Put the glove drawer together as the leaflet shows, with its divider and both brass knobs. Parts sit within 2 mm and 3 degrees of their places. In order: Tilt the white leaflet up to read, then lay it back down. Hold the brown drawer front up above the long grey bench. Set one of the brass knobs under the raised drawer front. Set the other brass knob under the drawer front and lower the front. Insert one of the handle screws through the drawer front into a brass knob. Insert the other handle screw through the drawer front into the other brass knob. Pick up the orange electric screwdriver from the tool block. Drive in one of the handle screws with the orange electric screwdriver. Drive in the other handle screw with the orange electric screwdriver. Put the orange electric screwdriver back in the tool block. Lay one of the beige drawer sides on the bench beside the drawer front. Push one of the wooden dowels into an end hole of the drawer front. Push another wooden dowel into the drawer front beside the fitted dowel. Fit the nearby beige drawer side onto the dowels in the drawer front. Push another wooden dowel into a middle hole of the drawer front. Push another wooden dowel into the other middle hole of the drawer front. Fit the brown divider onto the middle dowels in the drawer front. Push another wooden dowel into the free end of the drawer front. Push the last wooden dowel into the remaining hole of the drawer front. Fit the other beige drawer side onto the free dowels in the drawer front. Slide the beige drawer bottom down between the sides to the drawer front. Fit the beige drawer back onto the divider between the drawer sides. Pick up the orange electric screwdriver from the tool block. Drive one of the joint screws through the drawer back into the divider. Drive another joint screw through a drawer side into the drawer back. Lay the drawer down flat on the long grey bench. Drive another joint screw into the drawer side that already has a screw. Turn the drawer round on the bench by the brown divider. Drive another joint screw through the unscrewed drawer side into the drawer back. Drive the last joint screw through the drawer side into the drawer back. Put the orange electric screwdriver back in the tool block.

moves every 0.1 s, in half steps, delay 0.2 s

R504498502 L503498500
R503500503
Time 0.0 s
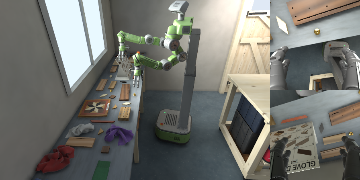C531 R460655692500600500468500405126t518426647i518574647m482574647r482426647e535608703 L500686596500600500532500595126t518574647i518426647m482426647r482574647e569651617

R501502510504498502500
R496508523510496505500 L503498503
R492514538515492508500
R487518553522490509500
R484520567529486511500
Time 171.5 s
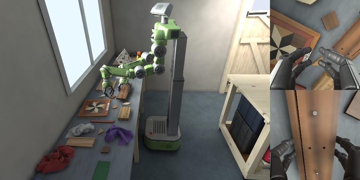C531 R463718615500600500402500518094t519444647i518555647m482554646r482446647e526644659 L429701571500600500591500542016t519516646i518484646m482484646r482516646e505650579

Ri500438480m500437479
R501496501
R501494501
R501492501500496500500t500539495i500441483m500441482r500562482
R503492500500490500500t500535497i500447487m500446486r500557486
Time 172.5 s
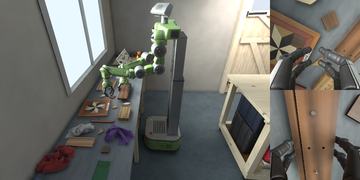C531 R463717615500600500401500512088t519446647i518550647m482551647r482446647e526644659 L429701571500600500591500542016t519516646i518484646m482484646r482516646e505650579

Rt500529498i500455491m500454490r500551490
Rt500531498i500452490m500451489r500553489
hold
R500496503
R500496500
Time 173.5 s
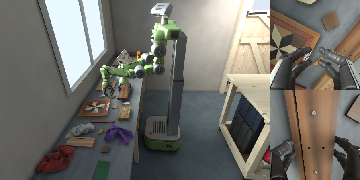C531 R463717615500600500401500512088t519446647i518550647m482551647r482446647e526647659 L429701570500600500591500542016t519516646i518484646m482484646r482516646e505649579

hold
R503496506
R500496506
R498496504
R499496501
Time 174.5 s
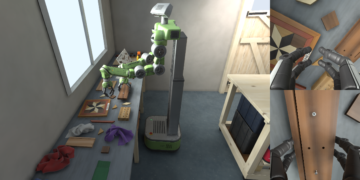C531 R462717616500600500401500512088t519446647i518550647m482551647r482446647e526647659 L429701571500600500591500542016t519516646i518484646m482484646r482516646e505649579

R506498500
R507496499
R507496502
R506496503
R504496504
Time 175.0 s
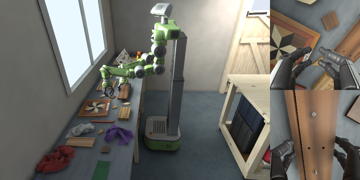C531 R463717615500600500401500512088t519446647i518550647m482551647r482446647e526647659 L429701571500600500591500542016t519516646i518484646m482484646r482516646e505649579

R504496504
R504496504
R503496506
hold
R500498506
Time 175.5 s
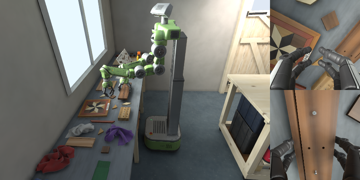C531 R463717615500600500401500512088t519446647i518550647m482551647r482446647e527647659 L429701571500600500591500542016t519516646i518484646m482484646r482516646e505649579

hold
R500496503
R501494499
R500496497
R501500499
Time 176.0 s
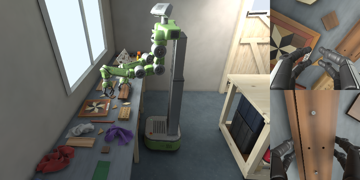C531 R463717616500600500401500512088t519446647i518550647m482551647r482446647e526647660 L429701571500600500591500542016t519516646i518484646m482484646r482516646e505649579

R503500500
hold
R501498501
hold
hold
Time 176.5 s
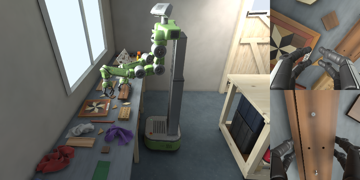C531 R463718615500600500401500512088t519446647i518550647m482551647r482446647e526647659 L429701570500600500591500542016t519516646i518484646m482484646r482516646e505649579

Rt500516500i500474498m500474498r500528498 Lt500506500i500494500m500493500r500507500
Rt500501500i500500501m500500501r500500501 Lt500512500i500488500m500488500r500512500
Rt500499500i500501500m500501500r500499500 Lt500516500i500484500m500484500r500517500
Rt500499500i500501500m500501500r500499500 Lt500517500i500482500m500482500r500518500
Rt500498500i500501500m500501500r500499500 Lt500516500i500483500m500483500r500517500
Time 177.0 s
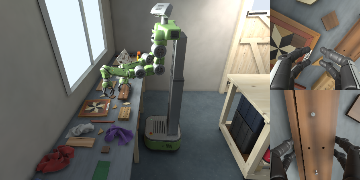C531 R463718615500600500401500512090t519445647i518551647m482551647r482445647e526647659 L429701571500600500591500542027t519522646i518479646m482479646r482521646e505649579

Rt500498500i500502500m500502500r500498500
R504500502t500493500i500509500m500509500r500492500
Rt500489500i500513500m500513500r500487500
Rt500490500i500513500m500513500r500488500
R501498501i500508499r500495499
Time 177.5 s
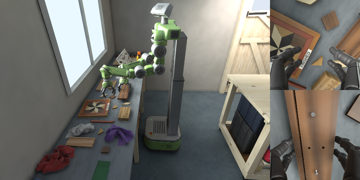C531 R463718615500600500401500512099t519441647i518556647m482556647r482441647e526647659 L429701571500600500591500542069t519543646i518458646m482458647r482542647e505649579

hold
Rr500501500
hold
hold
hold
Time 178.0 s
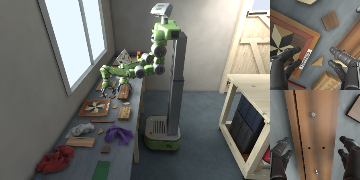C531 R463718615500600500401500512122t519431647i518569647m482569647r482431646e526647659 L429701571500600500591500542070t519543646i518457646m482457646r482543647e505649579

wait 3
R501488501
R501468501
R501444504
R500424506
R488416525499506501500 L509492513500504500500
R469420554498514504500 L519484532500514500500
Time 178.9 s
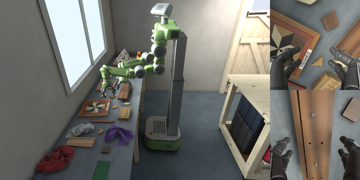C531 R463710616500600500401500512122t519431647i518569646m482569647r482431647e526644660 L429701570500600500591500542070t519543646i518457646m482457646r482543647e505649579

R454426582500520508500 L531480556500524500500
R446428597501522510500 L541478579500532500500
R446426603501522513500 L549484594500538500500
R447426604501522513500 L555490599500542500500e542512530
R449426603501524513500 L558498602500544500500
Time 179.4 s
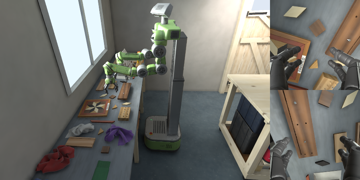C531 R452690633494600500404494526122t519431647i518569646m482569647r482431647e526637665 L435697583500600500597500525070t519543646i518457646m482457646r482543647e510649582

R446426603500524514500 L558504602501544499500
R446426600500524514500 L554512595500542497500
R447424602500524514500 L548522584500536497500
R449424600500522514500 L539524568501528499500
R450424602498522516500 L528522550501520499500
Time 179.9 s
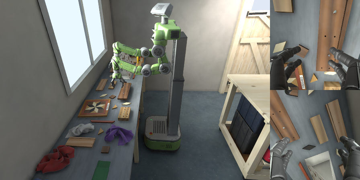C531 R437670660482598501413484546122t519431647i518569646m482569647r482431647e521635673 L449698608500600499599500487070t519543646i518457646m482457646r482543647e521652589

R452422600499524517500 L517514530501514499500
R453422602499524517500 L509508513
R453424602500524514500
R453424602500524514500 L503498500
R453422602498524516500
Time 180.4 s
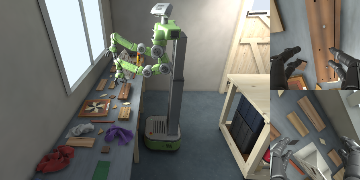C531 R424651686470595504427474563122t519431647i518569646m482569647r482431647e513626681 L454703618500600500597500474070t519543646i518457646m482457646r482543647e525654591

R453424602499524517500
R456426599499522517500
R459430591499522517500
R468438577500518514500
R477452557500514511500
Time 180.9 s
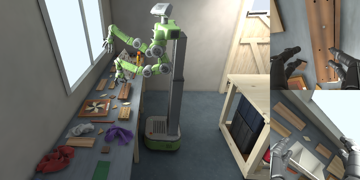C531 R411631713460591510445468577122t519431647i518569646m482569647r482431647e502614692 L454702618500600500597500474070t519543646i518457646m482457646r482543647e525654591

R485470533500508508500
R494486514
hold
hold
hold
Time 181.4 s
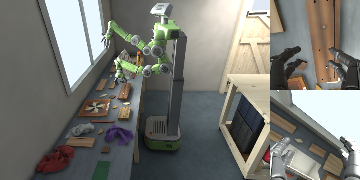C531 R406623725455588513455465582122t519431647i518569646m482569647r482431647e498607698 L454702618500600500597500474070t519543646i518457646m482457646r482543647e525654591

hold
R503498497 L501500499
R503500494
L503500497
hold
hold
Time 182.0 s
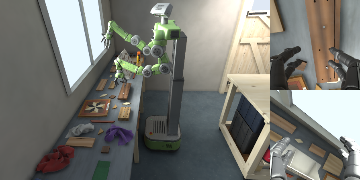C531 R406623724454588513455465582122t519431647i518569646m482569647r482431647e498608698 L454703618500600500597500474070t519543646i518457646m482457646r482543647e525654591

hold
B499498499
B497492496
B495483492
B492474488
B488465484
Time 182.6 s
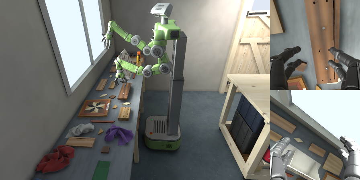C531 R407623726455588514455464582122t519431647i518569646m482569647r482431647e499608699 L455703620501600500596499473070t519543646i518457646m482457646r482543647e526654592

B485458481
R507498507 B483451478
B481446475
B479442473
B478439471
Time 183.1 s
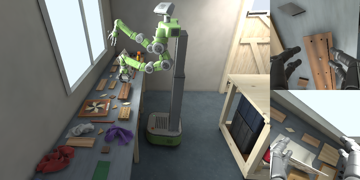C531 R423623757456588516461465585122t519431647i518569646m482569647r482431647e512608721 L464703648500600500594500467070t519543646i518457646m482457646r482543647e532654613

B478437470
B478437470
B478438471
B478440472
B480444474
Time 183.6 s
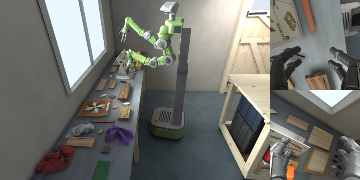C531 R453623803457588521470465589122t519431647i518569646m482569647r482431647e537608757 L482703689500600500590500457070t519543646i518457646m482457646r482543647e546654647

B482449476
B484455479
B487462482
B490470486
B493478490
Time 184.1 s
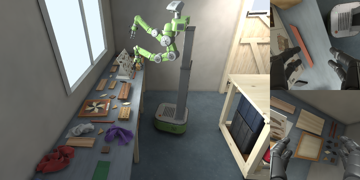C531 R483623838459588524478465591122t519431647i518569646m482569647r482431647e562608786 L501703723500600500586500450070t519543646i518457646m482457646r482543647e561654676

B496487494
hold
hold
hold
hold
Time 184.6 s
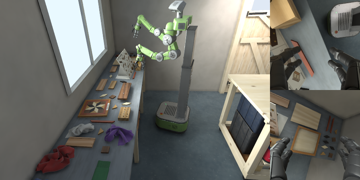C531 R491623848460588525480465592122t519431647i518569646m482569647r482431647e572608796 L507703732500600500585500447070t519543646i518457646m482457646r482543647e567655686

hold
hold
hold
hold
hold
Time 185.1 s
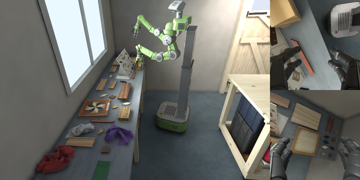C531 R491623848460588525480465591122t519431647i518569646m482569647r482431647e572608796 L507703732500600500585500447070t519543646i518457646m482457646r482543647e567654686

hold
L490478515501502501500
L479452536503504503500
L466428557503506503500
L460418568503508503500
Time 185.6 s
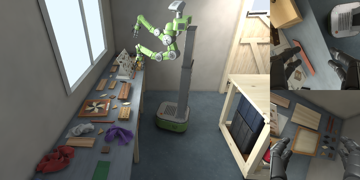C531 R491623847460588526480465591122t519431647i518569646m482569647r482431647e572608796 L505700734500600501584500446070t519543646i518457646m482457646r482543647e566654687

L459410579504510504500
L466410587503510503500
L483414596501514501500
L500422605501518501500
L516438614500520500500e472444581
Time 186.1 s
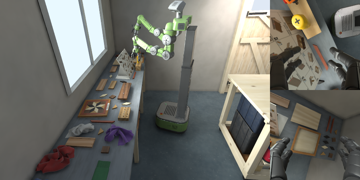C531 R491623848460588526480465591122t519431647i518569646m482569647r482431647e572608796 L496679754498600502580503440070t519543646i518457646m482457646r482543647e553639701

L529452618499520499500e479450586
L532468616499520499500e485456583
L529478604500518500500e489460576
L523488583500514500500e494470561
Re496498501 L518492560501510501500e494482547
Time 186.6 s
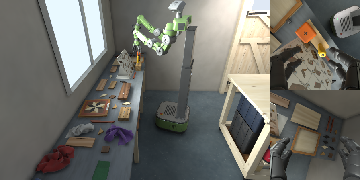C531 R491623848460588525480465591122t519431647i518569646m482569647r482431647e572608796 L501666784500600500568500427070t519543646i518457646m482457646r482543647e546624722

L509496530503506500500
L504498507
L502498496
hold
hold
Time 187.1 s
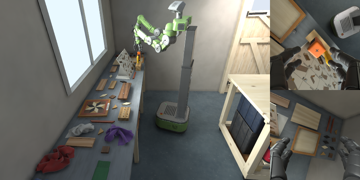C531 R491623848460588525480465591122t519431647i518569646m482569647r482431647e572608796 L504665795500600500563500423070t519543646i518457646m482457646r482543647e546618732

hold
L509526497500498500500
L517556498500496500500
L516580496500496500500
L507584496
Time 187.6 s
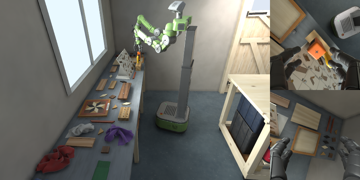C531 R491623848460588525480465592122t519431647i518569646m482569647r482431647e572608796 L505669795500600500564500423070t519543646i518457646m482457646r482543647e546620732

L502584496
L500574497
L502560496
L503544497501500501500
L503522497
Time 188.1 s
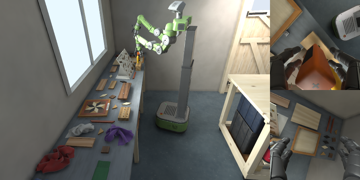C531 R491623848460588525480465591122t519431647i518569646m482569647r482431647e572608796 L506689795500600500565500424070t519543646i518457646m482457646r482543647e548633730

L503506497
hold
hold
Lt500497500i500503500m500503500r500497500
Lt500491500i500509500m500508500r500492500
Lt500488500i500512500m500512500r500488500
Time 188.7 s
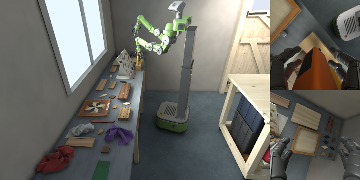C531 R491623848460588525480465591122t519431647i518569646m482569647r482431647e572608796 L506694795500600500565500424070t519543646i518457646m482457646r482543647e548636730

Lt500488500i500512500m500512500r500488500
Lt500488500i500512500m500512500r500488500
Lt500488500i500512500m500512500r500488500
Lt500488500i500512500m500512500r500488500
Lt500490500i500512500m500512500r500488500
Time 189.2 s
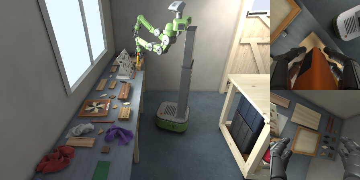C531 R491623848460588525480465591122t519431647i518569646m482569647r482431647e572608796 L506694795500600500565500424036t519526646i518473646m482473647r482527647e548636730

Lt500494497i500511496m500513495r500487495
Lt500481490i500528485m500533483r500467483
Lt500469480i500543469m500548466r500452466
Lt499474485i500537477m500543474r500458474
L503494497t499479489i500531482m500537479r500463479
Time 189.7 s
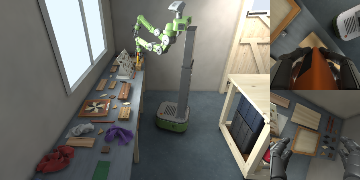C531 R491623848460588525480465592122t519431647i518569646m482569647r482431647e572608796 L506694795500600500565500424015t519516645i518484645m482480646r482521646e548636730

L503478497
L501458499t499478488i500533480m500539477r500461477
L500434497t499474485i500538475m500543472r500457472
L502422496t499471482i500541470m500547467r500453467
L502424496t499470481i500543468m500549465r500451465
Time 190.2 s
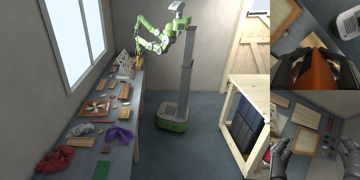C531 R491623848460588525480465592122t519431647i518569646m482569647r482431647e572608796 L506689795500600500565500424014t519515644i518484645m482480646r482520646e548634730

L500436497
L500448497
L500454497
L503450497506500503500
L503440494513500507500
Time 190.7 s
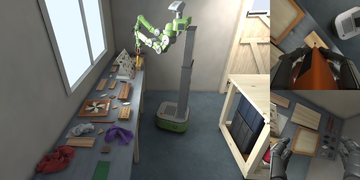C531 R491623848460588525480465592122t519431647i518569646m482569647r482431647e572608796 L506673795500600500565500424014t520514644i518485645m482480646r482520646e548625731

Re497498503 L503418494519500512500e512500478
L503400494524500516500
L503384494529500519500
L504378493533500521500
L504384493532500519500
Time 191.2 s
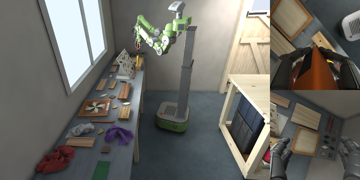C531 R491623848460588525480465592122t519431647i518569646m482569647r482431647e572608796 L505654795490598515564518425014t520514644i518485645m482480646r482520646e550622726

L504398493526500516500
L502420493521500513500
L503442494514500509500
L502468496507500504500
hold
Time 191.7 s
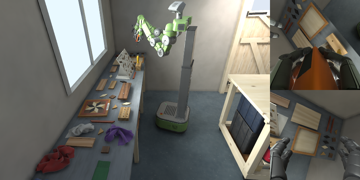C531 R491623848460588525480465592122t519431647i518569646m482569647r482431647e572608796 L506628795475589538559545433014t520514644i518485645m482480646r482520646e554620720

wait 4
L503496494
hold
L503496494
hold
hold
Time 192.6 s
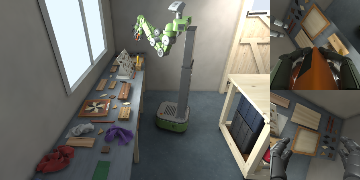C531 R491623848460588525480465592122t519431647i518569646m482569647r482431647e572608796 L506626795474588540559547434014t520514644i518485645m482480646r482520646e555619720

hold
B500507505
B499518513
B499532523
Lt498471482i501543469m501549464r501451464 B498543532
B498553539
B497560543
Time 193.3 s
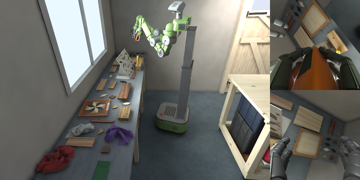C531 R485624839459588523477465591122t519431647i518569646m482569647r482431647e567608788 L501626787473588538561547436014t520514644i518485645m482480646r482520646e552620711

B496563546
B496563546
B496560544
B497555540
B497546534
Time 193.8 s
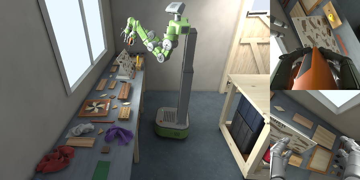C531 R456623784456588518463465586122t519431647i518569646m482569647r482431647e546608749 L480626735467588535570547446014t519515644i518485645m482480646r482520646e543619671

B498535526
B499522517
Li501543469m501549464r501451464 B500510508
Li501543469m501549464r501451464
Li501543469m501549464r501451464
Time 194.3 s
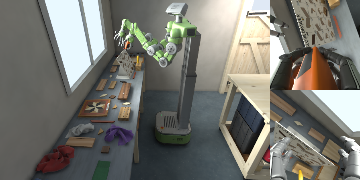C531 R442623743455588513454464581122t519431647i518569646m482569647r482431647e535608720 L472626697464588531576547455014t519515644i518485645m482480646r482520646e541619642

Li501543469m501549464r501451464
Li501543469m501549464r501451464
Li501543469m501549464r501451464
Li501543469m501549464r501451464
Li501543469m501549464r501451464
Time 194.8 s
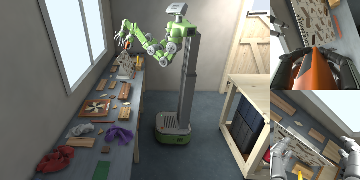C531 R442623746454588512454465582122t519431647i518569646m482569647r482431647e535608719 L472626700464588530576547454014t519515644i518485645m482480646r482520646e541619641

Li501543469m501549464r501451464
Lt498471483i501543469m501549464r501451464
Li501543469m501549464r501451464
R503502489503492500500t500501500i500498501m500499500r500502501 L498500483500498500500i502543469m501549464r501451464
R504512475508480500500t500510502i500484503m500486503r500516503 L489508456500492500500i502543469m501549464r501451464
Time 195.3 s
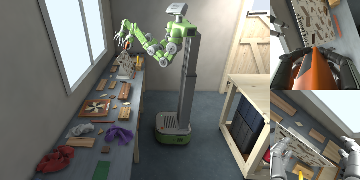C531 R442623744454588512454465581122t519431647i518569646m482569647r482431647e535608719 L472626698464588530576547455014t519515644i518485645m482480646r482520646e541619641

R506522459513466499500t500502500i500498500m500499500r500502500 L478516427500486500500i502543469m501549464r501451464
R506532451517454498500t500507501i500488502m500489502r500511502 L470522407500480500500i502543469m501549464r501451464
R507534446520448498500t500497498i500507498m500505498r500493498 L465526396500478500500i502543469m501549464r501451464
R507538444521444499500 L462530390500476500500i502543469m501549464r501451464
R509538445521444499500 L463530387500476500500i502543469m501549464r501451464
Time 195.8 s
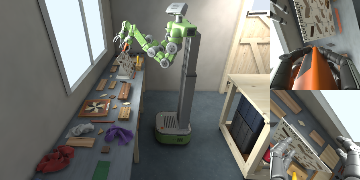C531 R442627738452587509437459566109t519436648i518561648m482563648r482439648e536613717 L467629686461588527579547462014t519515644i518485645m482480646r482520646e541623635

R510538444521442499500t500498500i500503499 L464530386497476500500i502543469m502549464r502451464
R512536442520442501500 L467530391497476500500i502543469m502549464r502451464
R512538442520442501500 L469526400500478500500i502543469m502549464r502451464
R513540444520444501500 L474522417500482500500i502543469m502549464r502451464
R514540445520444501500 L482514437499486501500i502543469m502549464r502451464
